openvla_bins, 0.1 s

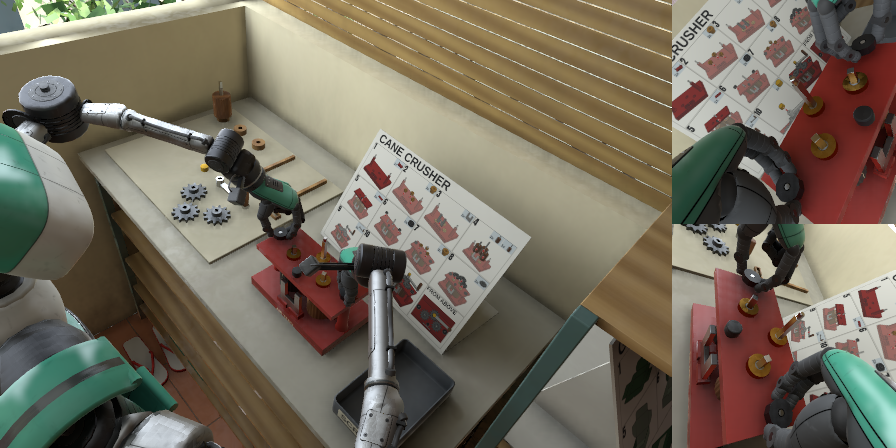R 22 130 905, -9 74 67, -9 -68 73, 21, tips 16 28 124, 24 65 125, 6 64 126, -10 40 59, -21 40 53. L -119 16 1008, -11 74 67, -98 4 -20, 21, tips 14 -29 124, 24 -66 125, 7 -64 125, -10 -40 59, -21 -40 53. Base. Camera 846, 9 -72 -68

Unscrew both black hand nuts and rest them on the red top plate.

128 128 128 132 98 100 17 128 128 128 128 128 128 128 128 128 128 128 128 128 128 128 128 128 128 132 98 99 16 128 128 128 128 128 128 128 128 128 128 128 128 128 128 128 128 128 128
